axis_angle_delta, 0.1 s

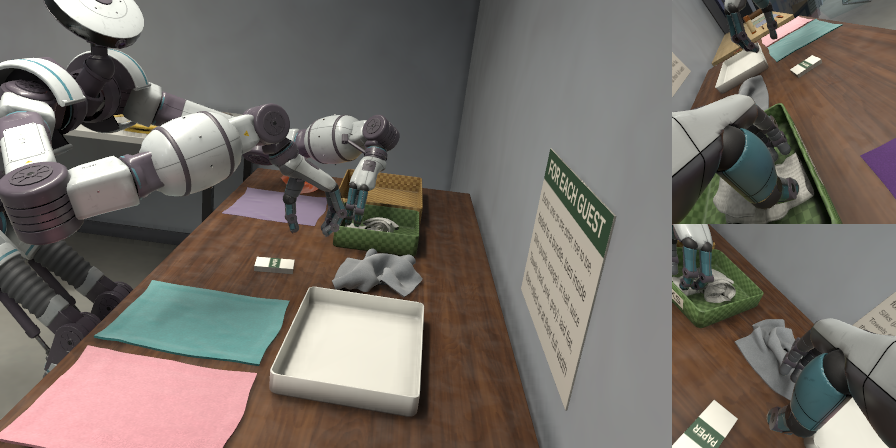R 791 -261 931, 0 -1 -100, 95 31 0, 49, tips 21 23 153, 30 93 154, 6 93 154. L 858 81 850, -10 -3 -99, 0 100 -3, 36, tips 21 -30 153, 30 -86 154, 6 -87 154. Base. Camera 982 -1565 1402, -10 94 -33, 99 13 9

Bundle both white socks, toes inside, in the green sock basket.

right position: 0.0 0.0 0.0; gripper: 4.9; thumb: 0.0 0.0 0.0; index: 0.0 0.0 0.0; middle: 0.0 0.0 0.0
left position: 0.0 0.2 -0.9; gripper: 3.6; thumb: 0.0 0.0 0.0; index: 0.0 0.0 0.1; middle: 0.0 0.0 0.0
base: 0.0 0.0 0.0
